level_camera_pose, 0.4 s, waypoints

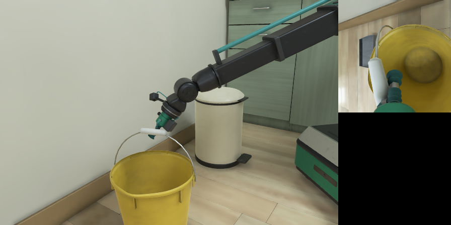R -74 364 837, -61 79 -8, 39 38 84, 40. Camera 729, -1 32 95, 100 4 0
R481591459439579492539538584040

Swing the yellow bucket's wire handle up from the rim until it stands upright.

R479591454439579492538539584040
